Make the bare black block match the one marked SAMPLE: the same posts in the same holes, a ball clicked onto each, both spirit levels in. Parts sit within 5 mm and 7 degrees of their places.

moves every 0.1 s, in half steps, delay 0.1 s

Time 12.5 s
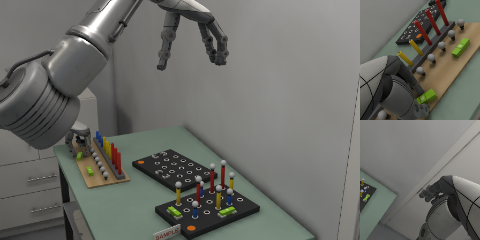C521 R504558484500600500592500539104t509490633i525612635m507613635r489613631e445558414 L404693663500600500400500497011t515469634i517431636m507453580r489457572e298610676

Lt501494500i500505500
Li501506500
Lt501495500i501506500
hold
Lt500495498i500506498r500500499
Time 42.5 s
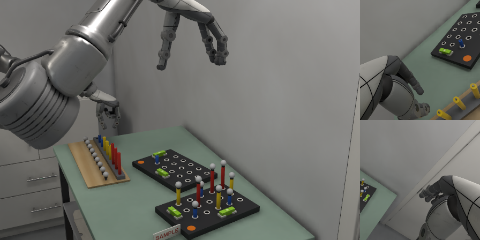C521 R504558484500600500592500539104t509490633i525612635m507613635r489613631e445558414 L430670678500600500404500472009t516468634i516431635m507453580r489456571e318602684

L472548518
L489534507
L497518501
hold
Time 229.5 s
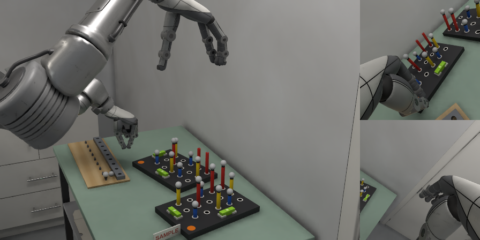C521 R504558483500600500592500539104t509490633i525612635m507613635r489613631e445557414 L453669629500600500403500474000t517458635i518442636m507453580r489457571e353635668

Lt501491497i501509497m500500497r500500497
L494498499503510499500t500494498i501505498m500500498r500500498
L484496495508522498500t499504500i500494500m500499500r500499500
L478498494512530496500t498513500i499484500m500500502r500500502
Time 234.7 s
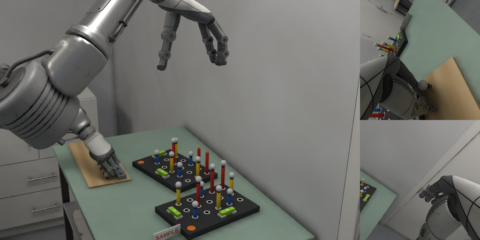C521 R504558484500600500592500539104t509490633i525612635m507613635r489613631e445557414 L438693624531592526437500578004t516465634i517437636m507453579r489456569e337624677

L497474501t501486496i502513496m500500497r500500497
L499464497496500502500t501485495i502513495m500500497r500500497
L503464495490500513500t501485495i502514495m500500497r500500497
L510470487483500520500t501485495m500500497r500499497
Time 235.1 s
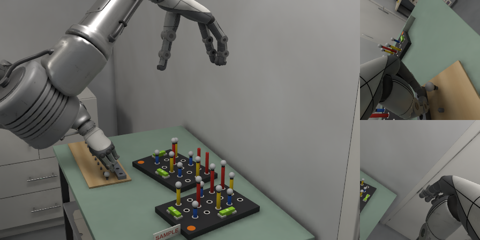C521 R504558484500600500592500539104t509490633i525612635m507613635r489613631e445557414 L438688624530593524437500578003t516464634i517437635m507453575r489456566e337621679

L516478482479500527500t501485495m500500497r500499497
L519488476478500529500t501485495m500500497r500499497e576444509
L520494475477500530500t501485495m500500497e578450503
L518498474477500530500t501485495m500500497r500499498e575460497
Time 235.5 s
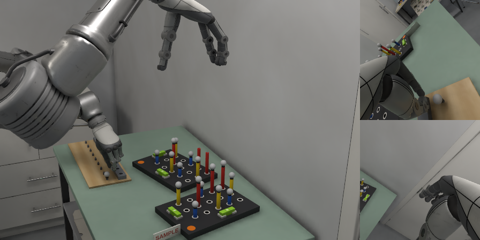C521 R504558484500600500592500539104t509490633i525612635m507613635r489613631e445557414 L441685619511599510437500578003t516464634i517437635m507453571r489455562e349610682

L518500474475500529500t501485495m500499497
L520502475476500528500t501485495r500498499
L520506475476500528500t501485495
L517510475478500529500t501485495
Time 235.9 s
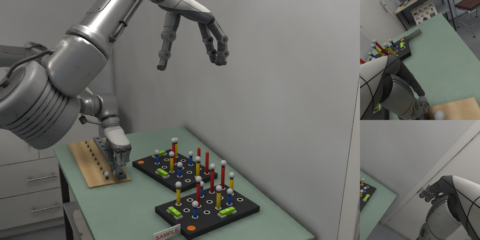C521 R504558484500600500592500539104t509490633i525612635m507613635r489613631e445557414 L444685614493600494437500578003t516464634i517437635m507452568r489454560e364603680

L517514475477500530500t501485495
L516518477477500530500t501485495
L513522482478500529500t501485495
L507524488481500524500t501485495
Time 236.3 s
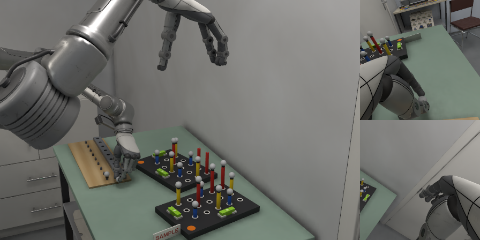C521 R504558483500600500592500539104t509490633i525612635m507613635r489613631e445557414 L448689607469592476437500578003t516464634i517437635m507451568r489453560e375607674

L502524492487500513500t501485495
L499522497494498506500t501485495
L496516502t501485495
L496510502t501485495
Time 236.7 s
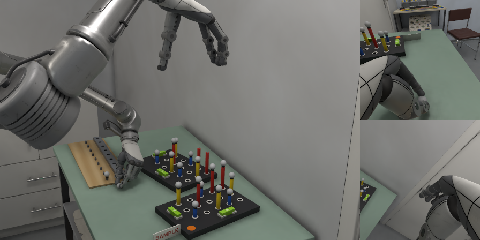C521 R504558483500600500592500539104t509490633i525612635m507613635r489613631e445557414 L449693606461587468437500578003t516464634i517437635m507451568r489453560e379614669

L497504501t501486495
Lt501486495
Lt501486495
Lt501485496
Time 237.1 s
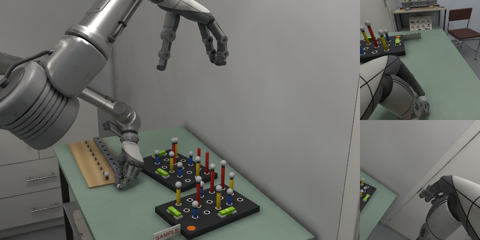C521 R504558483500600500592500539104t509490633i525612635m507613635r489613631e445557414 L449694605461587468437500577004t516464634i517437635m507451568r489453560e380615669

Lt501493498i501507498
L496502502t500500501i500501500
L498498503t500501500i500499500
L500490504
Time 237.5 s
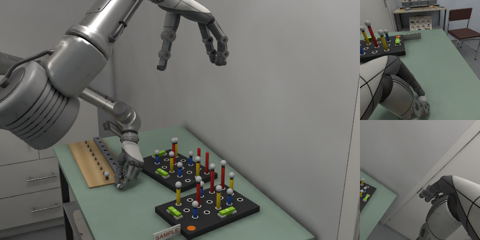C521 R504558483500600500592500539104t509490633i525612635m507613635r489613631e445558414 L449694606461587468437500577005t516465634i517437636m507451568r489453560e380615669

L505476508t500501499i500499499e508484502
L508460510i500499500e511474505
L508456510t499505500i499495500m500500501
L505466508t499507500i499491500m500500502r500502505
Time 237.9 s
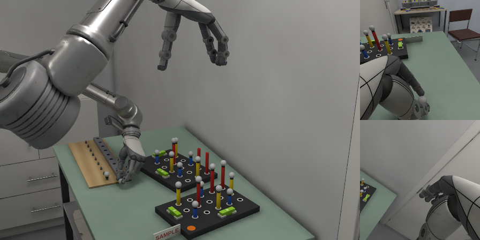C521 R504558484500600500592500539104t509490633i525612635m507613635r489613631e445557414 L451688607461587468437500577007t516467634i517435635m507451568r489453560e380612670

L501480505m500501507
Lt500502500i500496500m500501505r500501506
Li500499500m500501508r500501506
Lr500501505
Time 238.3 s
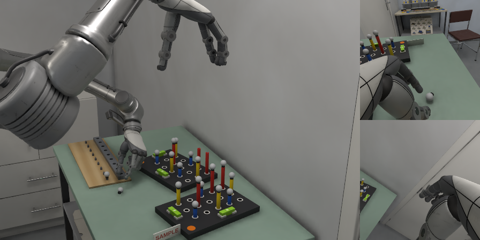C521 R504558483500600500592500539104t509490633i525612635m507613635r489613631e444557413 L451685608461587468437500577017t515473634i516427635m507453574r489455566e380609671

Lm499500505r500501504
Lr500501502
hold
L499498502m500500501
hold
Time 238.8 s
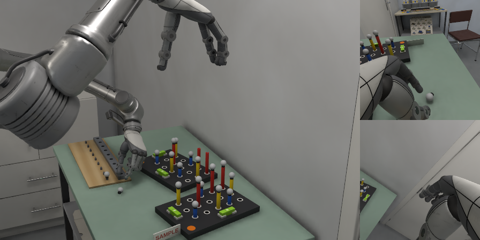C521 R504558483500600500592500539104t509490633i525612635m507613635r489613631e444557413 L452685608461587468437500577016t515472634i516426635m506453579r489457571e380609671

hold
hold
L495496497500486500500
L494494491499472502500
L491496488499464502500
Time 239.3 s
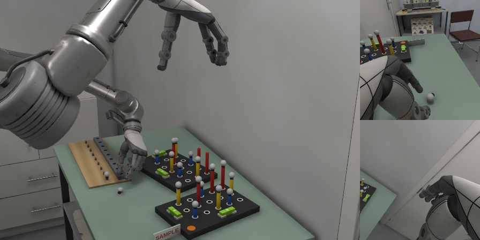C521 R504558483500600500592500539104t509490633i525612635m507613635r489613631e444557413 L452685608462587467434500575016t515472634i516426635m507453580r489457571e379609671

L491502485497462501500
L492506486498462499500e479486515
L492508486498462499500e484480514
R497498501 L494508487498462499500
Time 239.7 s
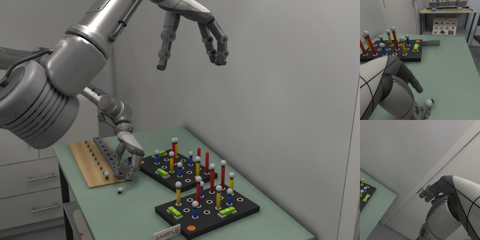C521 R504558484500600500592500539104t509490633i525612635m507613635r489613631e444557413 L451685604471586457416499555016t515472634i516426635m507453580r489457571e373606675

L491510488497462501500
L489510487496466500500
L490510489497470498500
L493508496498480499500
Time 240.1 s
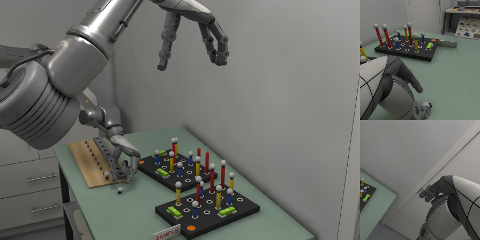C521 R504558483500600500592500539104t509490633i525612635m507613635r489613631e445557414 L451687602482585451406499534016t515472634i516426635m507453580r489457571e368606678

hold
hold
hold
hold
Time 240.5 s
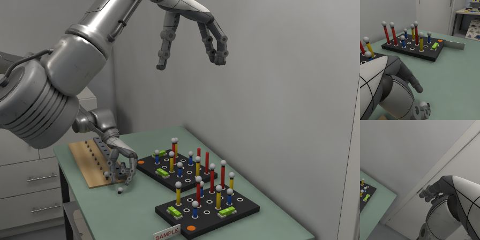C521 R504558484500600500592500539104t509490633i525612635m507613635r489613631e445557414 L450688601487585448403499523016t515472634i516426635m507453580r489457571e363613677

hold
L497506501
L497516501
L497522501
